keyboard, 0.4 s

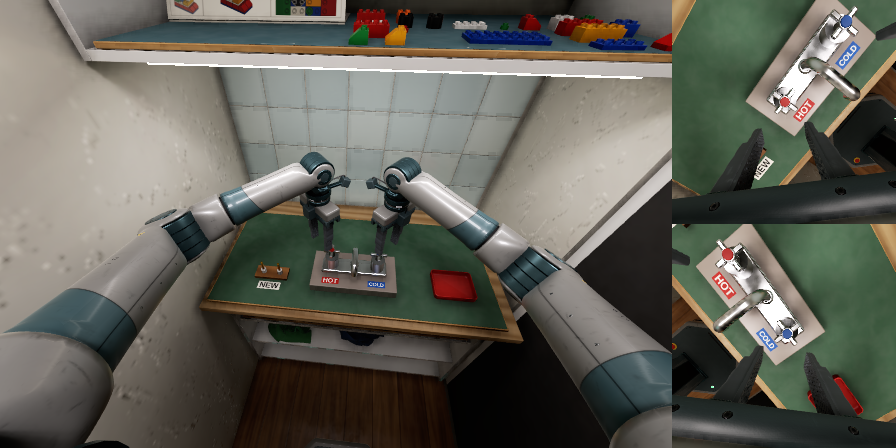R 158 611 527, -1 100 1, 78 0 63, 60. L -46 609 546, 0 100 0, 63 0 -77, 60. Base. Camera 820, 0 70 71, 100 0 0

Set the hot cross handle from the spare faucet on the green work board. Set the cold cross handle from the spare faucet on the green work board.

R> a7 f19 w9 L> d9 f9 w5
